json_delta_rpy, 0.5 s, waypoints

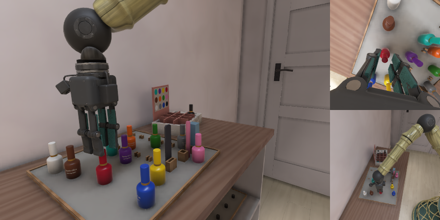R 732 -160 105, 0 0 -100, -1 -100 0, 32. Camera 433 110 256, 44 -87 -21, -90 -44 -3

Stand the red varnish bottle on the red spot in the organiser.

{"arm": {"position": {"x": 0.1, "y": -0.3, "z": -13.2}, "rotation": {"roll": -0.4, "pitch": 0.0, "yaw": 0.0}}}
